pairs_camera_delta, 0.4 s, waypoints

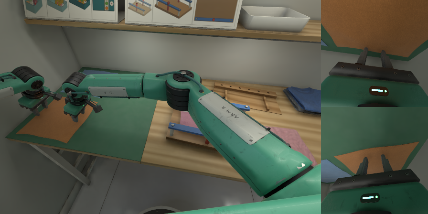R -379 39 635, -41 57 72, -20 71 -67, 40. L -581 13 665, -40 57 71, -20 71 -68, 40. Base. Head -6 46. Camera 514, 0 -69 -72

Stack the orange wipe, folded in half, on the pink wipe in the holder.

R: position x=-1 y=+7 z=+7 rotation rx=-0.1 ry=+0.2 rz=+0.1 | L: position x=+0 y=+7 z=+6 rotation rx=+0.0 ry=+0.1 rz=+0.0 | base forward=+0 left=+0 turn_left=+0.0 | head pan=+0.1 tilt=+0.0
